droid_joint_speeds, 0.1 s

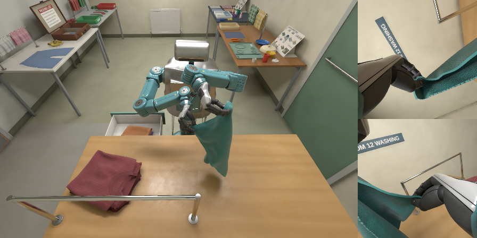R joints 87 12 -69 115 11 -102 139, 552 41 1170, 65 63 -44, 73 -68 10, 0, tips 16 41 123, 20 56 124, 4 54 123. L joints 126 6 -82 69 28 -111 0, 601 160 1354, 22 92 -32, -97 20 -10, 0, tips 16 -40 124, 21 -54 125, 4 -53 124. Torso joints 280. Base. Camera 1086 24 1793, -69 -8 -72, -10 99 -1

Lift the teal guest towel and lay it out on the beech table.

[0.23, 0.22, 0.06, 0.07, 0.46, 0.16, -0.33, 1.00, 0.000, 0.000, 0.000, 0.000, 0.000, 0.000, 0.000, 0.000, 0.000, 0.00, 0.09, 0.19, 0.08, 0.08, -0.03, 0.15, 1.00, 0.000, 0.000, 0.000, 0.000, 0.000, 0.000, 0.000, 0.000, 0.000, -0.007, 0.000, 0.000, 0.00]
